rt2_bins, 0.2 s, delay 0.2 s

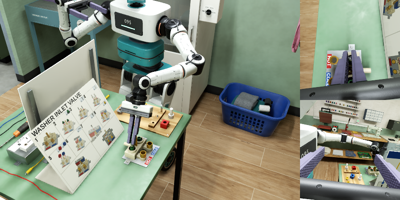R 306 -82 429, -2 99 -12, 100 3 3, 128. L 646 436 84, 48 16 -86, 31 -95 0, 9. Base. Camera 1347 1070 992, -64 -49 -59, -61 79 0

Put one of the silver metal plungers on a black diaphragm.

0 128 128 128 128 128 128 0 128 128 122 128 128 128 243 128 128 128
